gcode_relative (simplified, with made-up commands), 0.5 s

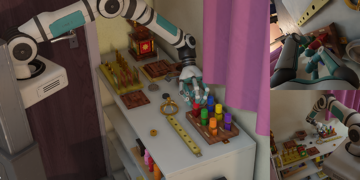R 550 -411 86, -45 -55 -71, 88 -43 -23, 30, tips 0 -27 147, -22 7 87, -9 -14 111, -15 21 146, -39 -13 146. Base. Camera -594 -1286 1115, 57 61 -55, 69 -72 -8

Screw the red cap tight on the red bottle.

G91 G1 X-3.4 Y1.0 Z0.9 A-0.1 B-0.1 C22.4 S32.7
